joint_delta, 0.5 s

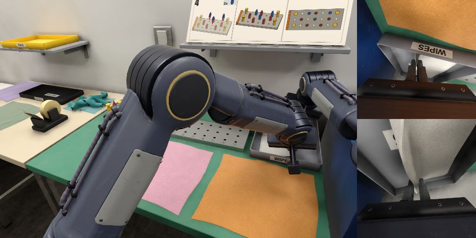R joints -4 69 27 29 -49 55 21, 804 -107 34, 57 12 -81, 0 99 14, 12. L joints -47 54 -20 78 -37 26 67, 620 -104 34, 66 -13 -74, 0 98 -18, 3. Torso joints 391. Base. Camera 12 -51 451, 77 40 -49, 43 -90 -7

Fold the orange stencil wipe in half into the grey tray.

R491502490485492516491504 L507495512498511492501512 B500500500
